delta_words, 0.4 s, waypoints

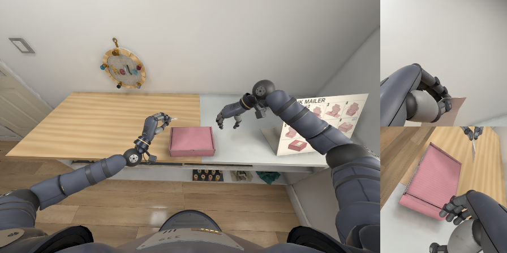R 187 476 400, 12 99 -2, -98 13 16, 46, tips 15 16 124, 21 77 125, 4 77 125, -12 78 121, -28 80 109. L -103 445 411, 62 35 70, 3 88 -47, 0, tips 15 -44 124, 20 -55 125, 4 -53 125, -12 -50 121, -28 -52 110. Base. Head 0 50. Camera 632, 0 77 64, 100 0 0

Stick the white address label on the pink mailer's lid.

R right 5 up 1 away 12 ccw 6 tipright 1 close 1t500500500i500501500m500500500r500500500l500500500 L right 90 down 10 near 25 cw 13 tipright 6 open 1t501487495i500510496m499504498r500501499l500500500 B500500500 E501500
